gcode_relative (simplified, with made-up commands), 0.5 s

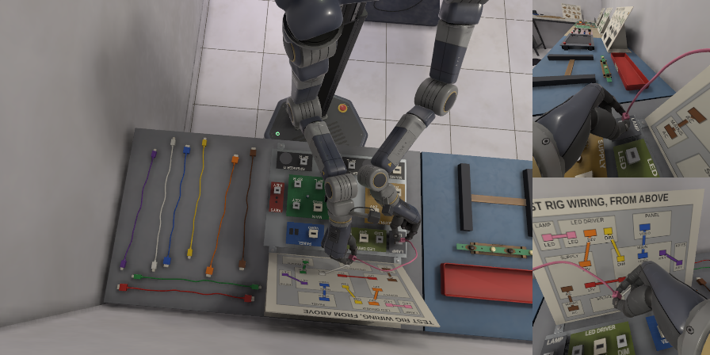R 576 -257 123, 50 34 -80, 57 -82 0, 3, tips 15 33 124, 17 57 126, 7 45 63, -11 43 56, -22 41 51. L 588 -71 63, 65 -23 -72, -42 -90 -9, 3, tips 16 -33 124, 16 -58 126, 7 -45 63, -10 -43 56, -22 -41 51. Base. Camera 509 -502 1206, -22 10 -97, 39 92 1

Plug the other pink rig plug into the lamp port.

T1 G91 G1 X0.0 Y0.0 Z0.0 A0.0 B0.0 C0.0 S0.0
T2 G91 G1 X1.6 Y2.0 Z-8.4 A0.2 B0.5 C-2.0 S0.0
